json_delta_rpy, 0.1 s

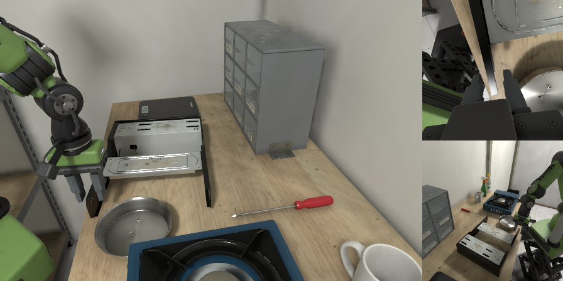R 87 306 920, 0 0 -100, 77 64 0, 34. Camera 563 84 1335, -48 69 -54, 83 56 -2

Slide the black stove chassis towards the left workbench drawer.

{"arm": {"grip": 0.00}}
